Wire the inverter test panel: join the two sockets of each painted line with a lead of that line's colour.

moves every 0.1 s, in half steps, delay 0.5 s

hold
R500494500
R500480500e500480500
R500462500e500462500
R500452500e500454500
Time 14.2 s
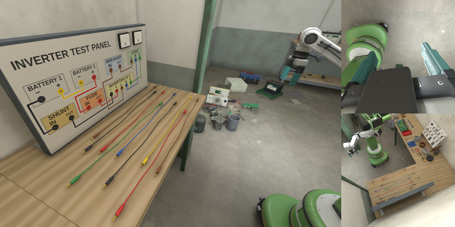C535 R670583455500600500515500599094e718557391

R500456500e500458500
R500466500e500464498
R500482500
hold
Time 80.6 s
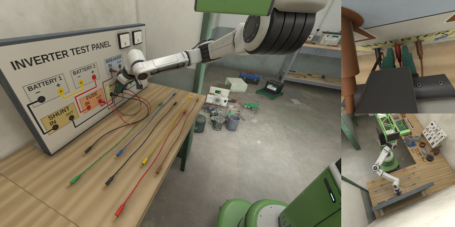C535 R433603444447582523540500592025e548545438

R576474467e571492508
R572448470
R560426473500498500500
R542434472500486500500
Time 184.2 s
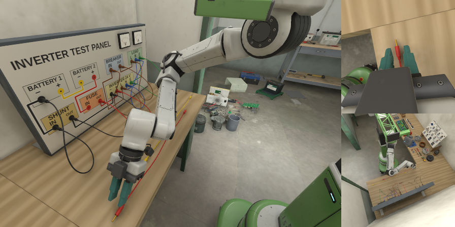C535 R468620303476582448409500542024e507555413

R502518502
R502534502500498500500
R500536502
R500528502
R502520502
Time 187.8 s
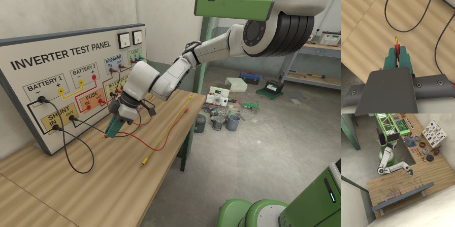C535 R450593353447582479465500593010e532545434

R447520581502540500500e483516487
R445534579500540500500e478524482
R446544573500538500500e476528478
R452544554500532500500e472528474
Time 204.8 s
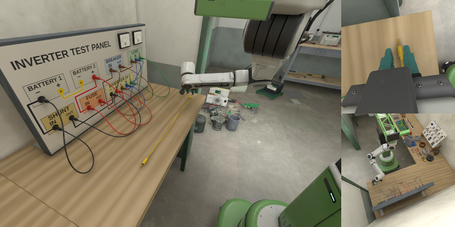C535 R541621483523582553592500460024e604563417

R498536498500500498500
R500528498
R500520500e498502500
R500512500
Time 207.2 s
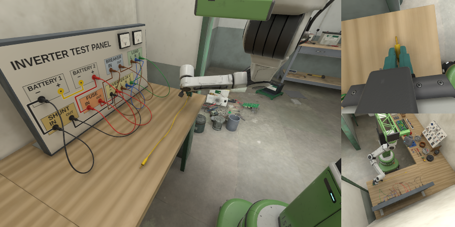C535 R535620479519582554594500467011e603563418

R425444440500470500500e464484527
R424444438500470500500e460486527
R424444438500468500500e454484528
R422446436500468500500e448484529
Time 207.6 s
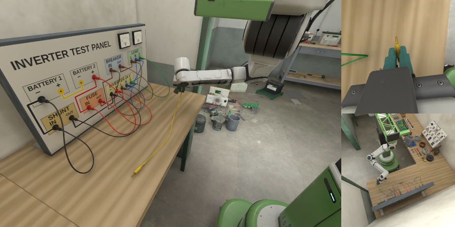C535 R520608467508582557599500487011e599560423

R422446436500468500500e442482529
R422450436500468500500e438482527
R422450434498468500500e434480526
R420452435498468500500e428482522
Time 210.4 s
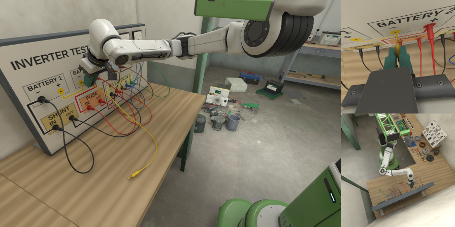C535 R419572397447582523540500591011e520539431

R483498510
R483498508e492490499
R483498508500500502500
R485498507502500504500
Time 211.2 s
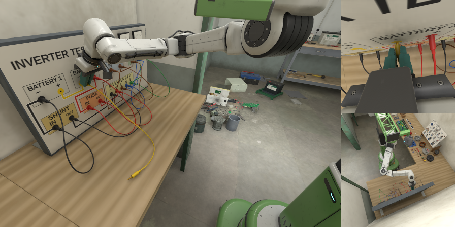C535 R414572399448583523540500592011e517537430

hold
R494498504500500504500
R498498502498500500514
R500498500
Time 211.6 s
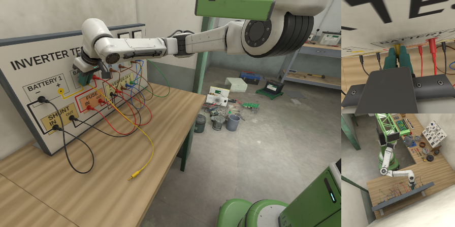C535 R413572399448582523540499592011e516537429

hold
hold
R500500500
hold
R502496500
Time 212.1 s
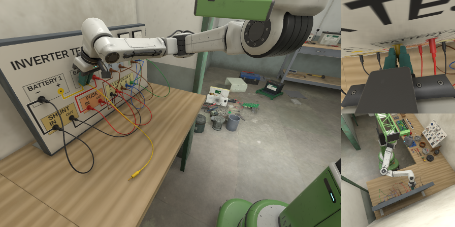C535 R413572400449583522540500592011e516537429

R512482495
R523468488500498500500
R540462473500490500500e519482516
R552466455500480500500e528484520
R561490439502472500500e529498516
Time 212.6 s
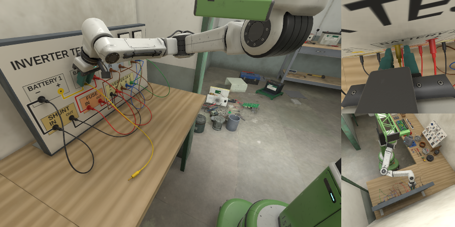C535 R413572400448582523540500592025e516537429

R562522424500470500500e529520508
R559546419500470498500
R553556421500468500500
R552562423500466500500
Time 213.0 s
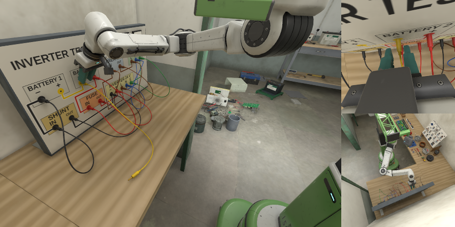C535 R419566395447582520536500593025e520534432

R552566427500466500500e526540496
R552568429500466498500e526536496
R552570431500464498500e528536496
R555568433500464500500e532536495
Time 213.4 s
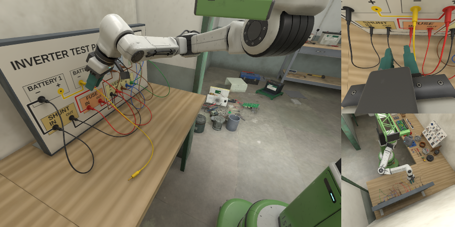C535 R432571380444582509514499599025e526540433

R557568435498462500500e532532495
R559566439498462500500e530524495
R559564441500462500500
R561562443500462498500
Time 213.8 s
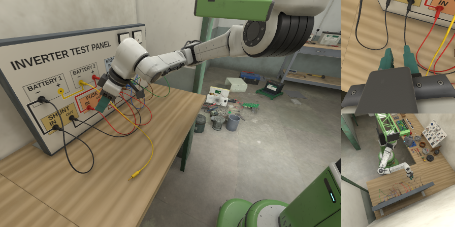C535 R443585364443582494489499599025e532549432

R562560445500462498500
R560560447500464500500
R558556451500464500500
R549548462500468500500
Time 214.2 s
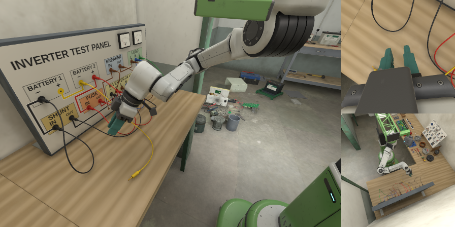C535 R455600351447582479463500593025e538555431

R538538473500476498500
R525528482500484498500
R513518491500488500500
R506508497
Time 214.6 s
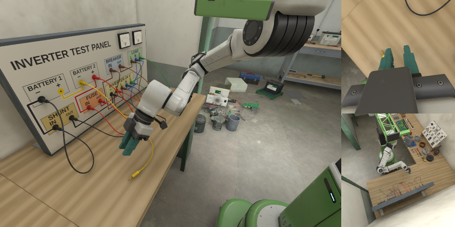C535 R467613339455582466439499579025e541558430

hold
hold
R498518498498498500494
R496534498
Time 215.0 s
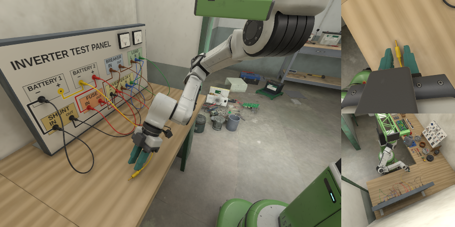C535 R475620334461582459427500568025e541558430

R498536498
R500528500
R500518500
R500512500
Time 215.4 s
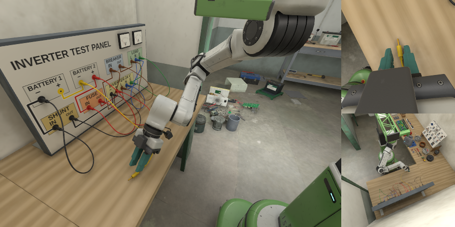C535 R475621333462582458426500567025e541559430

hold
hold
hold
R500500500500500500482
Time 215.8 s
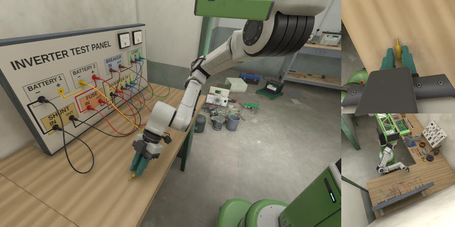C535 R474628333462582457425500566019e542562428

hold
hold
hold
hold
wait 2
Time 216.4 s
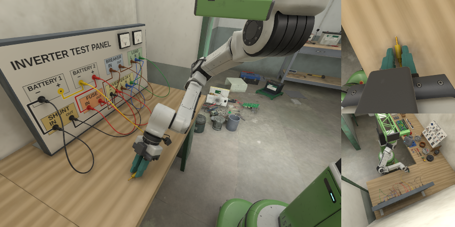C535 R474629333462582457425500566019e542562428

hold
R500482500
R496464504500502500500e489478511
R479446518500514500500e491474515
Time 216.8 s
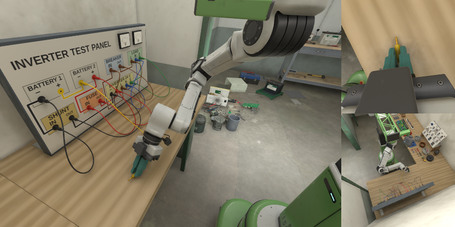C535 R474629333462582457425500566011e542562428

R461434533500526500500e499480512
R448424547500534498500
R438420555500538500500
R437422558500538500500
R437424556500540500500
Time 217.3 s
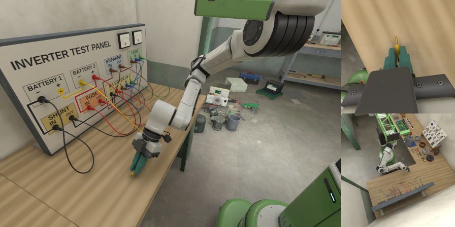C535 R473623335460582458428500569011e541559430

R438428551500540500500e472482500
R438434547500540502500e464482497
R436440546502540502500
R433444544500540500500
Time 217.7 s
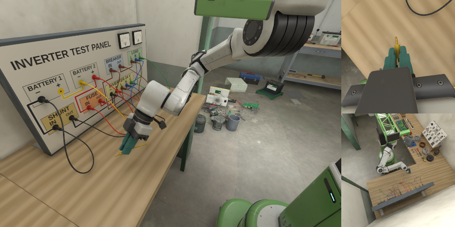C535 R461606346452582470448501586011e540555432

R430446544500540500500
R428448544500540500500e443476485
R424450545502540500500e438470483
R419452543502538500500e436470477
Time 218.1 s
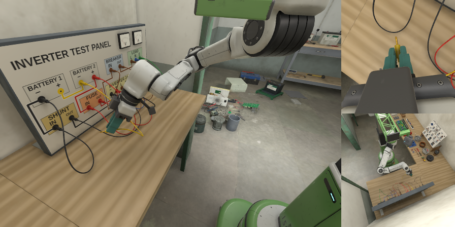C535 R447592356445582485475501597011e532551431

R417456543500538500500e436472473
R419460543500538502500e439474471
R431470536500534502500e447476472
R446480527502526502500
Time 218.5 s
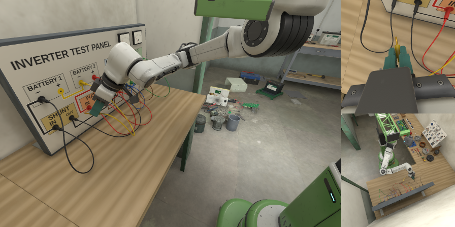C535 R432581366443582502505501600011e520546428

R465490517502518500500
R479498510500512500500
R490500505500506500500
R498500500
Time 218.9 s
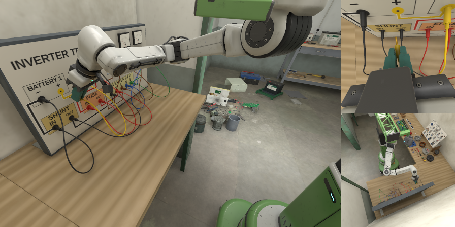C535 R415573374446582517531501595011e508540422

hold
hold
hold
hold
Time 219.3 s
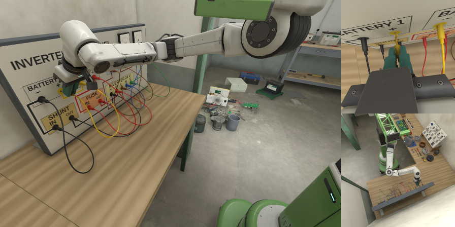C535 R410572377448582523540500592011e503539419

hold
hold
hold
hold
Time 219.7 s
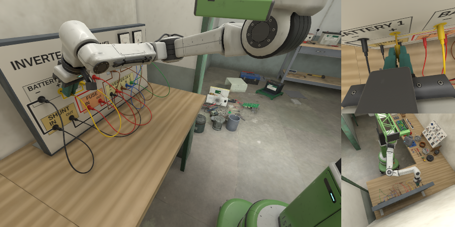C535 R410572377448582523540500592011e503539419

hold
hold
R496498502500502502500
R492498503
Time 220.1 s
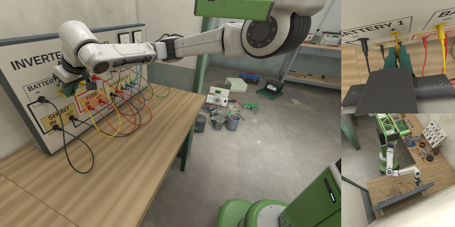C535 R410572377448582523540500592011e503539419

R486498505
R483498508
R483498510
R485498507
R483498508502500502500
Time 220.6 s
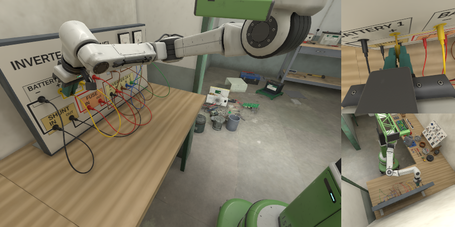C535 R409572377448582523541501591011e503539419

R483498508502500504500
R483498510503500506500
R481498510e498494500
hold
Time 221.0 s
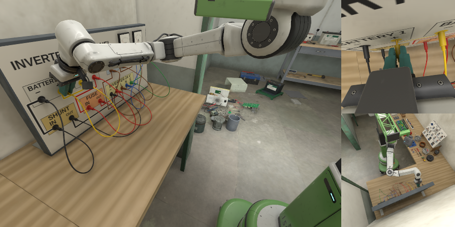C535 R406572378448582523541500591011e502539418

hold
hold
R494498504500500504500
R498498502500500502514
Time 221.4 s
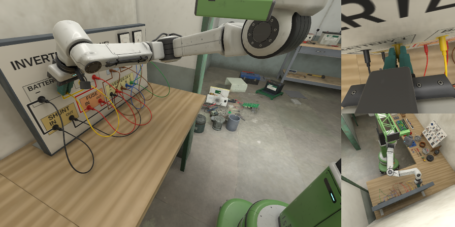C535 R404572379447582524541500591011e501538417

R500498502
hold
hold
hold
R500500500500500500500
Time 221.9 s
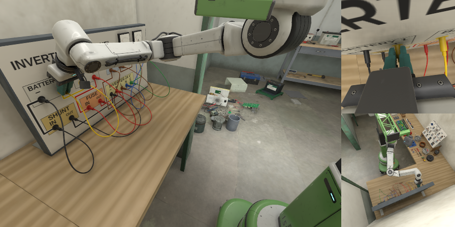C535 R404572379448582523541500591011e501538418

R502498498
R512484495
R523468488500500500532
R542458480
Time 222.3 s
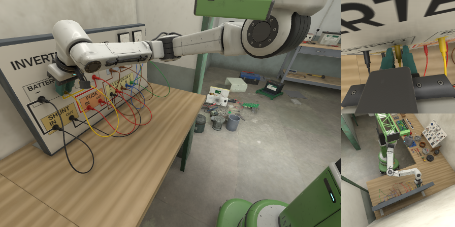C535 R404572379447582524541500591025e501538418

R560462473e511488515
R573480464e515498515
R581498459e517510511
R584516455e516526503
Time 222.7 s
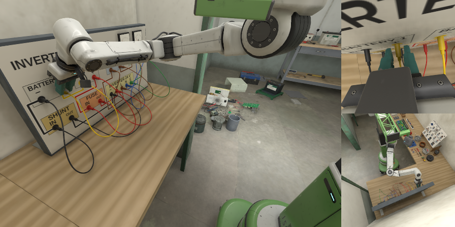C535 R406569378447582523541500591025e501537418

R586526454e516526503
R584530455e513502511
R581530459e507492509
R569528466e501480508
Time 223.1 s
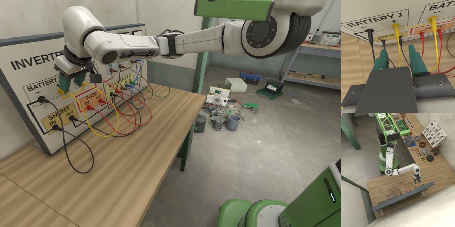C535 R420564371447581523541500591052e505537421

R556522469e496480504
R540514478e494480503
R527510486e494486501
R514504495e498490502
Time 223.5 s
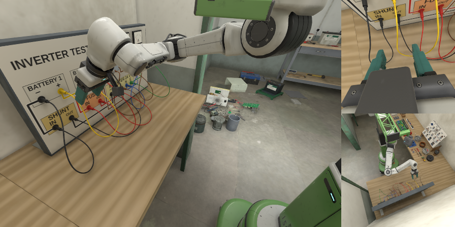C535 R438570362447581524541500591057e507539423

hold
hold
hold
hold
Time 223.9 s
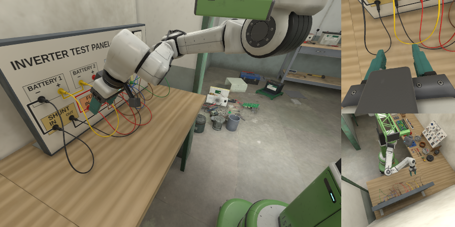C535 R447573357447582524541500591057e506535423

hold
hold
hold
hold
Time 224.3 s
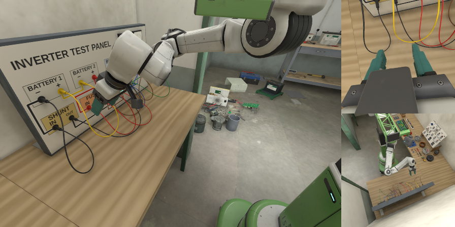C535 R448573357447582524541500591057e506534423

hold
hold
hold
hold
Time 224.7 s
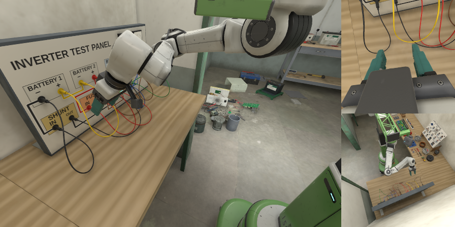C535 R448573357447582523541500591057e506534423

hold
hold
hold
hold
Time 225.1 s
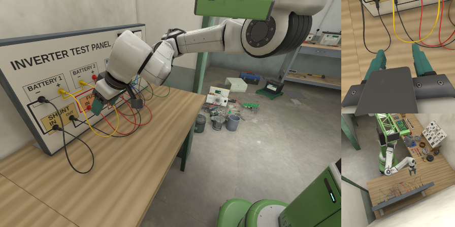C535 R448573357447582523541500591057e506534423

done
